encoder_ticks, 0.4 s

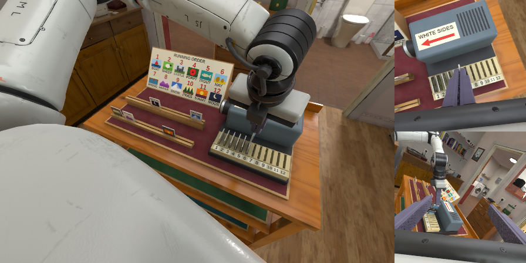R joints 24 33 35 123 -66 93 -45, 379 -229 356, 38 92 -7, 86 -32 41, 128. L joints 120 31 -110 120 -94 74 92, 459 106 150, 41 3 -91, 7 -100 0, 1. Torso joints 280. Base. Head 39 49. Camera 131 49 466, 51 41 -75, 63 -78 0
2327,2423,2446,3442,1297,3102,1537,128,3416,2403,796,3410,982,2893,3090,1,280,0,0,2048,2489,2602

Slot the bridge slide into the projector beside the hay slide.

2327,2423,2446,3442,1298,3102,1537,128,3373,2322,777,3374,946,2904,3240,0,280,0,0,2048,2488,2602
